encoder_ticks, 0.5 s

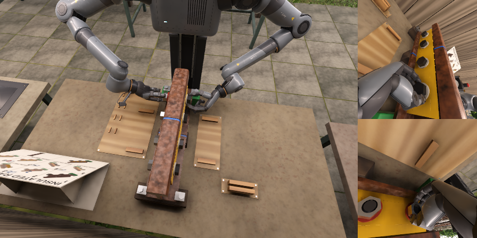R joints 12 71 -46 128 112 -51 132, 327 -64 111, 1 100 0, -45 1 -89, 30, tips 14 22 123, 25 68 124, 6 68 124, -14 43 56. L joints -17 65 -49 131 41 5 97, 331 63 115, -1 -100 -2, -87 0 49, 30, tips 18 -23 124, 26 -70 125, 6 -70 125, -14 -43 56. Torso joints 707. Base. Camera 840 87 795, -51 -8 -86, -15 99 0
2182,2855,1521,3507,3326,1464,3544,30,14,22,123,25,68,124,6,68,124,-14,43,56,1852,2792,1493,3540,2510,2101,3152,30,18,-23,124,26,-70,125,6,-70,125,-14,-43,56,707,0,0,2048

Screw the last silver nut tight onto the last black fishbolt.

2294,2711,1479,3231,3637,1136,3817,15,22,55,113,24,54,120,6,52,118,-14,43,56,1894,2678,1412,3333,2317,2491,2894,15,22,-55,113,24,-52,120,6,-54,118,-13,-43,56,707,0,0,2048
